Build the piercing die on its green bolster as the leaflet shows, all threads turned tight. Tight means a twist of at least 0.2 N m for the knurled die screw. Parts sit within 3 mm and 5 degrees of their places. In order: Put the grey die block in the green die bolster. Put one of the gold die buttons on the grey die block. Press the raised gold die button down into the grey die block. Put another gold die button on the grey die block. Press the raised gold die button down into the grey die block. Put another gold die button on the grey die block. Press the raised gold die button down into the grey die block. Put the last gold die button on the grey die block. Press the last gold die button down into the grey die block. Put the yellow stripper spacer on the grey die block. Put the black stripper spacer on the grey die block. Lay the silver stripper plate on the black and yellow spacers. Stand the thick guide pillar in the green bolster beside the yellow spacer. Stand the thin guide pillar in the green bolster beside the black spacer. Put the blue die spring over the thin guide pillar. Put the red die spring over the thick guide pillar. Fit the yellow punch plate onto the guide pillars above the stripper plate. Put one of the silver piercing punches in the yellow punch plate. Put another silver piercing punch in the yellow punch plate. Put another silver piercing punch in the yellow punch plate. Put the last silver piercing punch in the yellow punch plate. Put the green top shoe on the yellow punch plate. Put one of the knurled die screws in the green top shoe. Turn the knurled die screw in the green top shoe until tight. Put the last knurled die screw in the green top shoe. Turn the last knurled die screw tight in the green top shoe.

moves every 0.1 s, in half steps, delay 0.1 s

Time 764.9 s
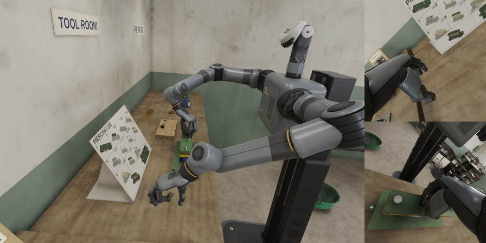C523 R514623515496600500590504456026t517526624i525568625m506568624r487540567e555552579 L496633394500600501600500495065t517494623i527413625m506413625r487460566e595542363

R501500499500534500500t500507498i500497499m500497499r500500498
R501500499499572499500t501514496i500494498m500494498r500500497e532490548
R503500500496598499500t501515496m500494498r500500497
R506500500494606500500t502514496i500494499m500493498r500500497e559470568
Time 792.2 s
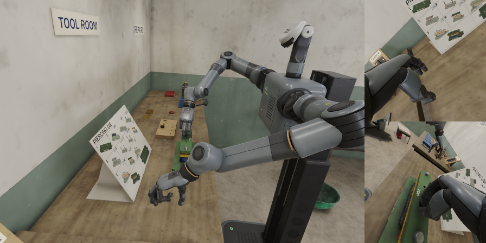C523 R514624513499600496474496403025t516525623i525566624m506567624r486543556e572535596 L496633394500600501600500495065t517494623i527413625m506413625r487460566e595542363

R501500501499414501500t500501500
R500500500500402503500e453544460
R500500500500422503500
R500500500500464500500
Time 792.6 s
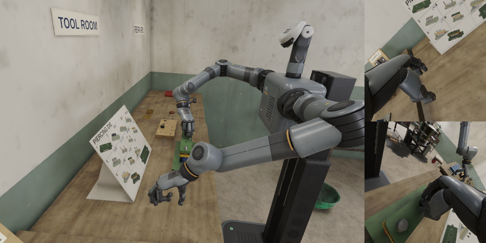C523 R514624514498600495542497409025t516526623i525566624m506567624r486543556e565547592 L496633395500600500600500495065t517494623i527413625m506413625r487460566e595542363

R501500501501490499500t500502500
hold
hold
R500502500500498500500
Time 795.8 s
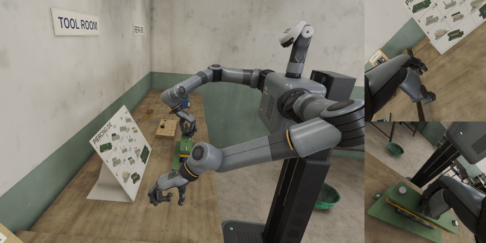C523 R514625515498600496599501488017t517529623i525561624m506563625r487541561e551552572 L496633394500600501600500495065t517494623i527413625m506413625r487460566e595542363

R501500499500606494500t505537482i498479491m500479489r500501497
R501500499499606496500t506541479i498477489m500477487e551480571
R501500499499606496500
R500500497499608496500m500477488r500501499e560462561
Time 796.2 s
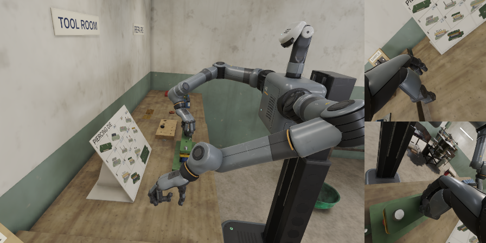C523 R514625515499600497561498421017t517529623i525561625m506564625r487541558e560550587 L496632394500600501600500495065t517494623i527413625m506413625r487460566e595542363

R500500497499600496500
R499500499497586497500
R497500500499576499500e530444512
R497500500499564499500
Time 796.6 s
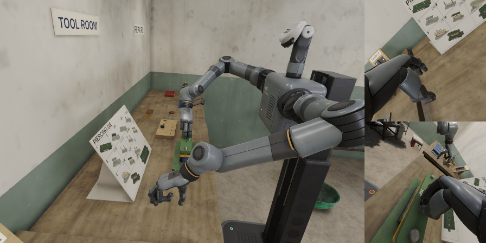C523 R514625514499600496486496401016t517530623i525561624m506564625r486542557e571542597 L496632394500600501600500495065t517494623i527413625m506413625r487460566e595542363

R497500500499550499500e507442487
R497500503499542499500t506539481i498478490r500501499e507464493
R499500501500540497500t505535484i498480491m500479489e513506513
R500500500499540496500t505534485i498480492
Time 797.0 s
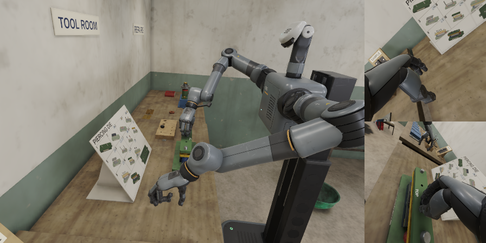C523 R514624513500600496452496412017t517530623i525561624m506564625r486543556e573531595 L496633394500600501600500495065t517494623i527413625m506413625r487460566e595542363

R500500500499550499500t506538481i498478490m500477488e525572541
R500500500499566499500t505533486i498481492m500480490
R499500501499580499500t505534485i498480492m500479490
R499500501499592496500t506538481i498478490m500477488
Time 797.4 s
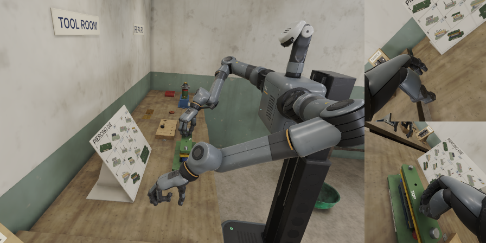C523 R514624513500600496421498439017t517529623i525561625m506564625r486543556e577543602 L496633394500600500600500495065t517494623i527413625m506413625r487460566e595542363

R497500500499598496500t506540479i498477489m500476487
R499500501499568499500t506540480e471522481
R500498503500528500500i498477490
Rt505538481i498478490m500478488
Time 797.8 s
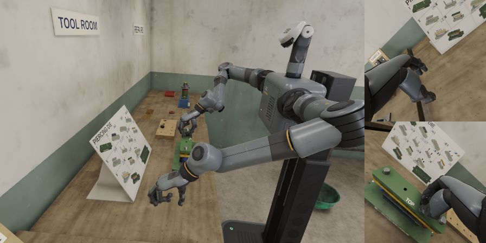C523 R514624513499600494401499490016t517529623i525561624m506564624r486543556e573552600 L496633394500600501600500495065t517494623i527413625m506413625r487460566e595542363

Rt504532486i499482493m500481491
Rt503527490i499485494m500484493
R500498503500498500500t501511497i500494498m500494498
R500496503500494500500t500499500i500501500m500501500
R500496503500492500500
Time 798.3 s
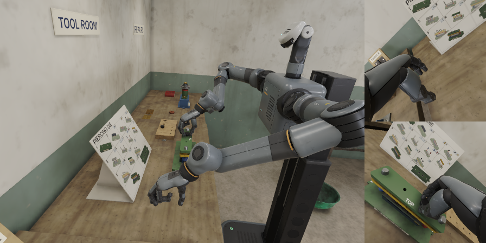C523 R513624513500600495401499490018t518528623i525562625m506564625r486543556e572552599 L496633394500600501600500495065t517494623i527413625m506413625r487460566e595542363

R501498501500488500500t500499500i500501500m500502500
R501498501500456503500t499499500i500501500m500502500
R501500501500420503500t499496500i501505500m500505500r500499501
R503500503500410503500i501506500r500499505e521458510
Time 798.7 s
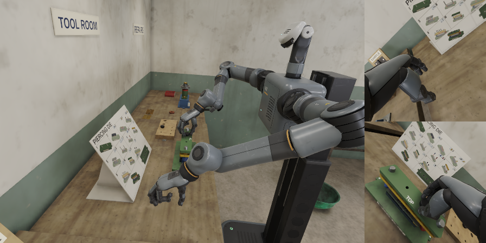C523 R514624513500600495406498467023t518526623i525565625m506567625r486543556e575550601 L496633394500600501600500495065t517494623i527413625m506413625r487460566e595542363

R504500501499418504500t499498500m500502500r500499505
R503500500499428504500i500502500r500499505
R499500501500438503500r500499505e478426468
R497498503500448503500r500499505e477440466
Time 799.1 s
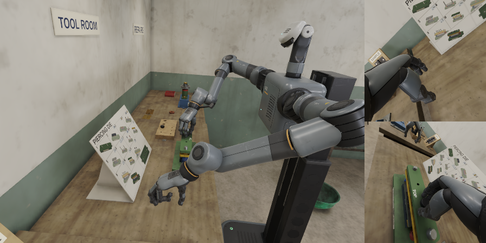C523 R514624514500600495440496420030t517523623i526570625m506570625r487542562e577541602 L496633395500600500600500495065t517494623i527413625m506413625r487460566e595542363

R497498503500456503500r500499504e486484483
R503500500500456500500e492530503
R504500501501448501500e492564511
R503502503500430503500
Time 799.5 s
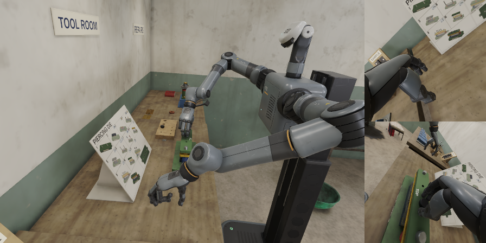C523 R514624514499600495470495405030t517523623i526570625m506569625r487540566e574536598 L496632394500600501600500495065t517494623i527413625m506413625r487460566e595542363

R501502501500412503500
R500498500499400504500
R500498500499396504500
R499500501501396504500e440530436
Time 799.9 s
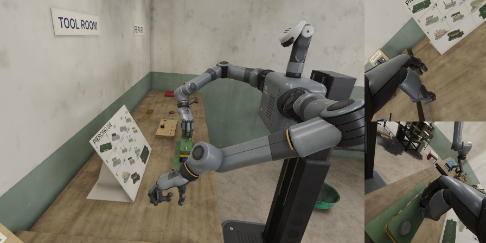C523 R514624515499600494534495406030t517523623i526570625m506569625r487540566e568550595 L496633394500600500600500495065t517494623i527413625m506413625r487460566e595542363

R500500503501400504500
R499500501503436503500
hold
R500500503501496501500
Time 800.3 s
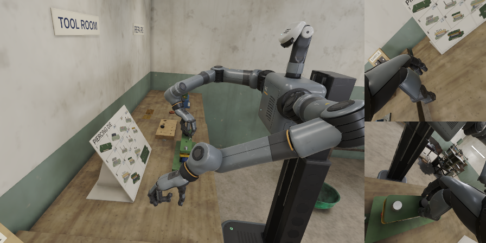C523 R514624514499600494579497439030t517523623i526570625m506569625r487540566e558555583 L496633394500600501600500495065t517494623i527413625m506413625r487460566e595542363

hold
hold
R500502500501502499500t500502501i500496500m500497500
R499500499501504499500t500504501i499494500m500495500
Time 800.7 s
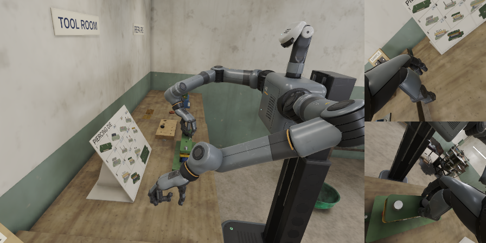C523 R514624515499600494580497440030t517523623i526570625m506569625r487540566e557555583 L496632395500600500600500495065t517494623i527413625m506413625r487460566e595542363

Rt500505500i499494500m500495500
R500500500t500506500i499493500m500494500
Rt500502500i500496500m500499500
Rt502518495i499491497m500492496r500500499
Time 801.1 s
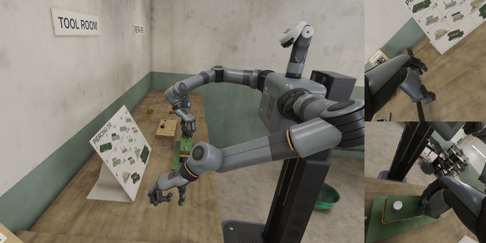C523 R514624515500600495579497439022t517527624i525564625m506565625r487540566e557555583 L496633394500600501600500495065t517494623i527413625m506413625r487460566e595542363

R500500500500504500500t504535486i499483493m500484492r500500497
R500500500500514500500t507546475i498477489m500478488
R500500500499546499500t507544477m500479489r500500497e523488534
R501500499500580497500t507544477i498476490m500477489r500500497
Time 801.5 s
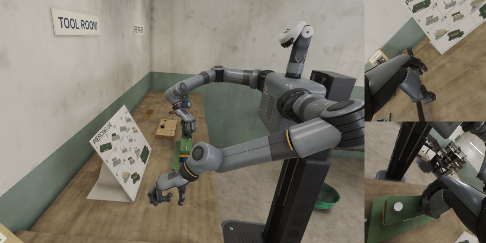C523 R514624515499600495573497432017t516530623i525562625m506564624r487540564e558555584 L496633394500600501600500495065t517494623i527413625m506413625r487460566e595542363

R503498497500598494500t506538482i498479492m500480491e552470559
R503500497500600494500r500500497
R500500497500596494500t507533486i499484494m500482492r500500497
R497500497499590496500t511538482i498482492m500479490
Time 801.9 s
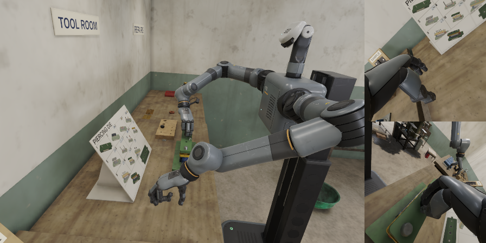C523 R514624514500600495521496402017t512530623i525561625m506565625r487540561e568549595 L496632395500600501600500495065t517494623i527413625m506413625r487460566e595542363

R499500499500496500500t513540480i498481492m500477489r500501498
R500500500r500501498
Ri498480491
Ri498479491r500501499
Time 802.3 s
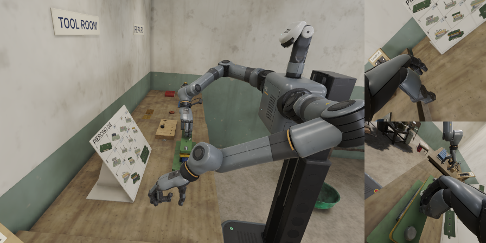C523 R514624514500600496506496400017t515530623i525562625m506564625r487541557e570548598 L496633394500600501600500495065t517494623i527413625m506413625r487460566e595542363

hold
hold
R501500499499510499500t510543477i498477490m500476488r500501500
R501500499500526497500t510544477
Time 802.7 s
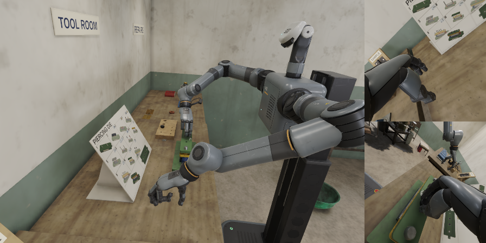C523 R514624514500600496506496400017t515530623i525562625m506564625r487542557e570548598 L496633394500600501600500495065t517494623i527413625m506413625r487460566e595542363

R501500499501524499500e507482504
R501500499500512500500
R500500500
hold
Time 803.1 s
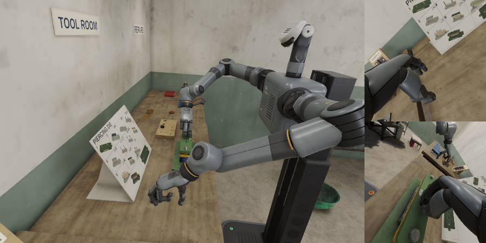C523 R514624514500600496492496400017t515530623i525561625m506564625r486543557e572546599 L496633394500600501600500495065t517494623i527413625m506413625r487460566e595542363

hold
R500500500500510500500
R500500500500522500500
R500500500501530499500
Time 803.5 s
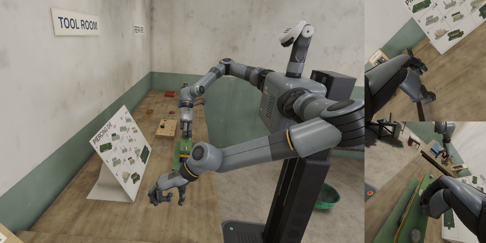C523 R514624514500600496488496401017t515530623i525561625m506564625r486543557e572545599 L496633394500600501600500495065t517494623i527413625m506413625r487460566e595542363

R500500500501532499500
R500500500499524499500t512544476
hold
hold
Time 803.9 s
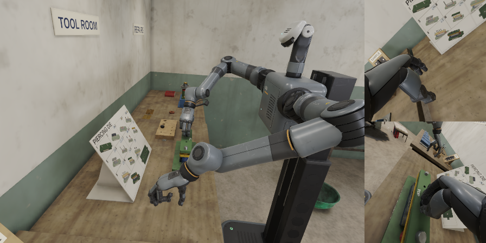C523 R514624514500600495470496405017t514530623i525561625m506565625r486543557e574542600 L496633394500600501600500495065t517494623i527413625m506413625r487460566e595542363

hold
R500500500501512499500e500488497
R500500500501522499500
R500500500500526500500
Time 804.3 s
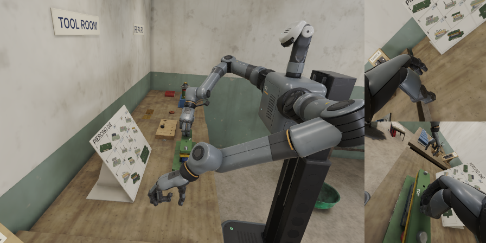C523 R514624514500600496467496406017t514530623i525561625m506565625r486543557e575541600 L496633394500600501600500495065t517494623i527413625m506413625r487460566e595542363

R499500501500524500500t514544476i498477490
hold
R499500501500506500500
hold
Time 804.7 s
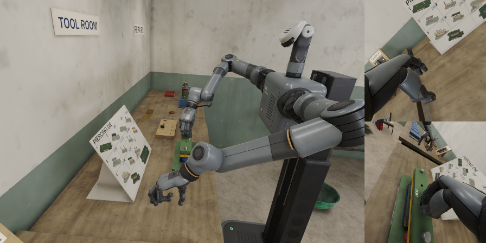C523 R514624513500600496454496411016t515530623i525561625m506565625r486543557e576540600 L496632394500600501600500495065t517494623i527413625m506413625r487460566e595542363

hold
R499500501499500499500t510535485i499483493m500481491
R499500501499496499500t504513497i499494498m500493498
R499500501500494500500t500499500i500501500m500501500
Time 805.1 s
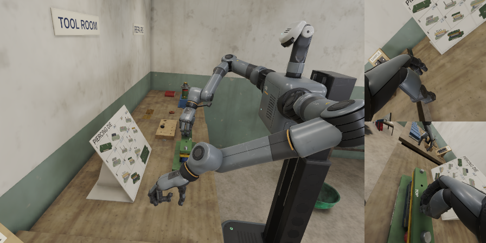C523 R514624513500600495454496411016t515530623i525561625m506565625r486543557e576540600 L496632394500600501600500495065t517494623i527413625m506413625r487460566e595542363

R499500501500494500500t500499500i500501500
Rt500499500i500502500m500501500
Rt500499500i500502500m500502500
R500500500500500500500t501495500i501505500m500505500r500499501
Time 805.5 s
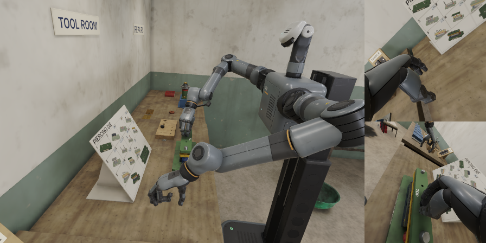C523 R514624514500600495458496409022t515527624i525563625m506567625r486543557e575540600 L496633394500600501600500495065t517494623i527413625m506413625r487460566e595542363

Rt502494499i501507499m500506499r500499505
Rt502497500m500503500r500497507
R500498500i500503500r500498507
R500488500t500496500i500505500m500504500r500499505
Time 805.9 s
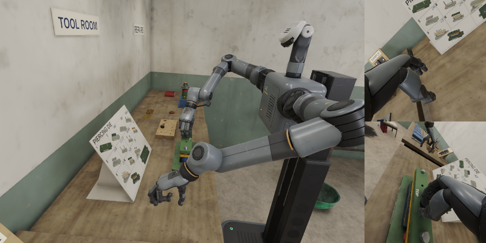C523 R514624514500600495458496409033t516522623i526570624m506572625r487541562e575540600 L496633394500600501600500495065t517494623i527413625m506413625r487460566e595542363

R500474503t500496500m500503500r500500503e507480498
R495460514500504500500t500497500i500503500e516476504
R485456530501508501500r500500501
R471468556503514500500
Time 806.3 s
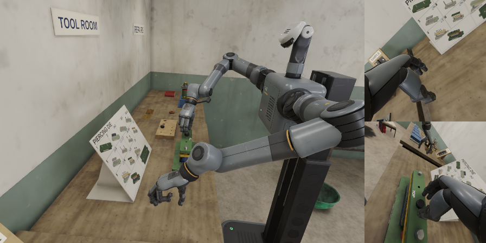C523 R513618516500600495456496410039t516519624i526574624m506575625r487540566e577537601 L496632394500600501600500495065t517494623i527413625m506413625r487460566e595542363

R457484578501518499500
R449496593501522499500
R448500597503524500500
R449502598501524501500e514504508
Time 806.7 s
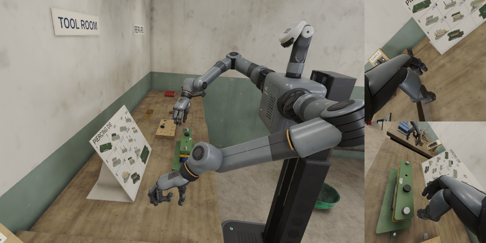C523 R504615533499600497444497417039t516519624i526574624m506575625r487540567e583536604 L496633394500600501600500495065t517494623i527413625m506413625r487460566e595542363

R449506596501524501500e507502504
R451520591503524500500
R453534588501524499500
R453546586501524499500
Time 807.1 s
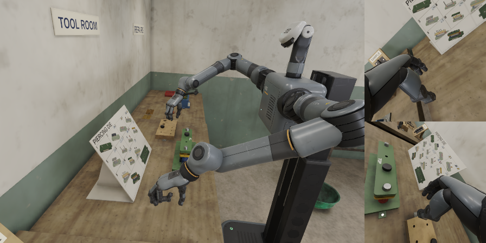C523 R493618553499600498430498428039t516519624i526574624m506575625r487540567e585537605 L496632394500600501600500495065t517494623i527413625m506413625r487460566e595542363

R453554586503524500500
R456556583503522500500e476524490
R456556583501522501500
R457554578503522503500
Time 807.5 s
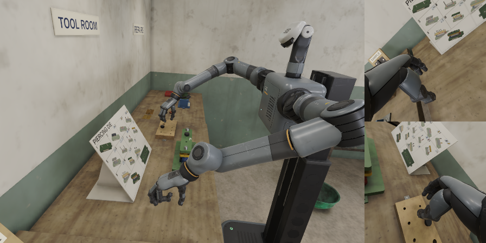C523 R483629571500600499419499441039t516519624i526574624m506575625r487540567e581543604 L496632394500600500600500495065t517494623i527413625m506413625r487460566e595542363

R462554571503522500500
R471544553503516500500
R482532533501510501500
R492516514
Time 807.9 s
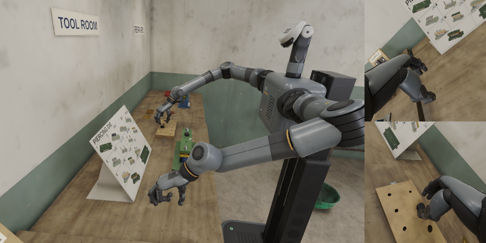C523 R475639583500600500412500452039t516519624i526574624m506575625r487540567e575551601 L496633394500600500600500495065t517494623i527413625m506413625r487460566e595542363

hold
hold
hold
R500504500
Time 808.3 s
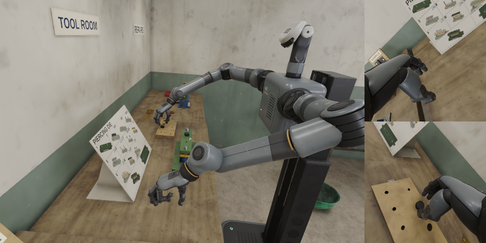C523 R474641585499600500411499454039t516519624i526574624m506575625r487540567e574553601 L496633394500600501600500495065t517494623i527413625m506413625r487460566e595542363

R500510500
R501520499
R500526497
R500524500
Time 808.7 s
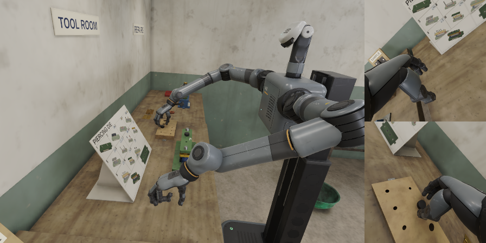C523 R474643585499600500411499454039t516519624i526574624m506575625r487540567e574554601 L496633394500600501600500495065t517494623i527413625m506413625r487460566e595542363

R499518501
R500510500
hold
hold
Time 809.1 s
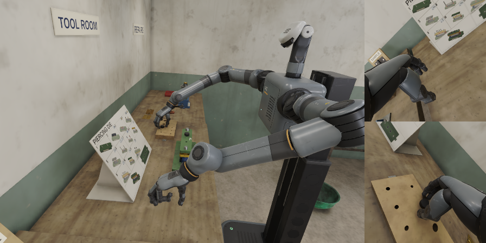C523 R474647585499600500411499454039t516519624i526574624m506575625r487540567e573557600 L496633394500600501600500495065t517494623i527413625m506413625r487460566e595542363

hold
R500500500
Rt500505500i500496500m500494500
hold
Rt500505500i500496500m500494500
Rt500504500i500496500m500494500
Rt500504500i500496500m500494500
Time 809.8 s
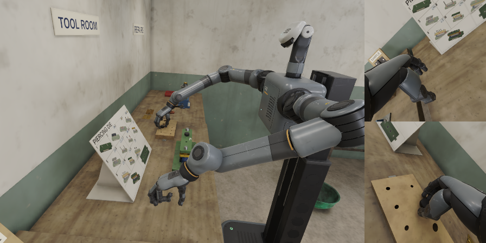C523 R474647585499600500411499454030t516523624i526571624m506569625r487540567e573557600 L496633394500600501600500495065t517494623i527413625m506413625r487460566e595542363

Rt500504500i500496500m500494500
Rt500504500i500496500m500494500
Rt500499500i500496500m500500499
Ri500496500m500500499
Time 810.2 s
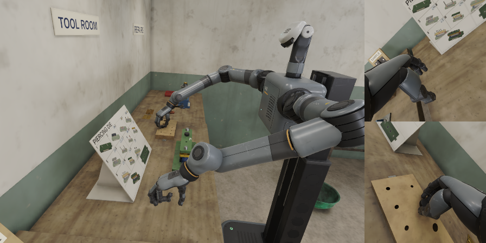C523 R474647585499600500411499454023t517526624i525566624m506564626r487540567e573557600 L496633394500600501600500495065t517494623i527413625m506413625r487460566e595542363

Ri500496500
Ri500496500
Rt501505499i500499500m500498499
Rt501510498i500498499m500496499r500500498
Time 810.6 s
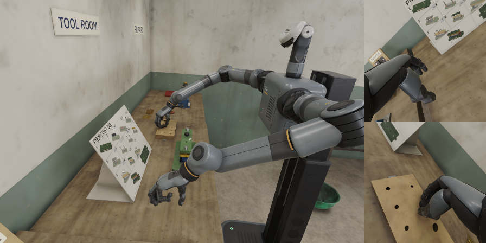C523 R474647585499600500411499454023t516524624i525563625m506565625r487540567e573557600 L496633394500600501600500495065t517494623i527413625m506413625r487460566e595542363

Rr500500497
R500496500t501510498i500496499m500496499
R500486500t501510498i500495499m500495498r500500497
R501470499t501511497i500494498r500500497e503478503
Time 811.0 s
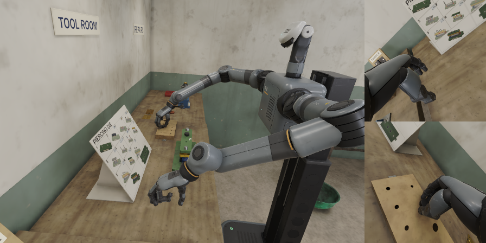C523 R474647585499600500411499454020t517527623i525563625m506564625r487540564e573557600 L496633394500600501600500495065t517494623i527413625m506413625r487460566e595542363

R503454497m500493497e506466506
R507440487500494500500t501512497i499493498r500500497
R514434469499486499500t501513497m500493497
R520432450500476500500t501515496i499492498m500492497r500501497
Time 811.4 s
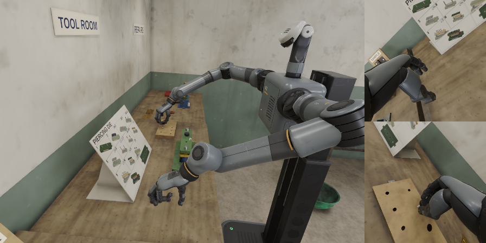C523 R475639584499600500412499453019t517527623i525562624m506563624r487540561e575551601 L496633394500600501600500495065t517494623i527413625m506413625r487460566e595542363

R529434433500470500500t501516496
R533436423500466500500r500501498
R534434419499464499500r500501498e511472503
R534436419499462499500e508474500
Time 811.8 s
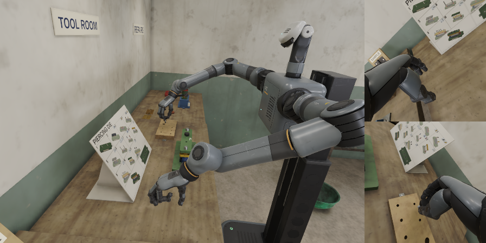C523 R481624571499600500424499436019t517527623i525562625m506563624r487541558e580544604 L496633394500600501600500495065t517494623i527413625m506413625r487460566e595542363

R534436419500462500500e504478499
R535442417500464500500e503480497
R537456413499464499500e496484493
R538472409499464499500
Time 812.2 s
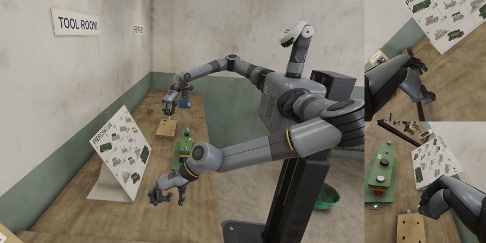C523 R489611554498600500444499417019t517527623i525562625m506563624r487542556e581539604 L496633394500600501600500495065t517494623i527413625m506413625r487460566e595542363

R541486403499464499500
R542496402499464499500
R542500399499464499500
R541500400499464501500e466500475
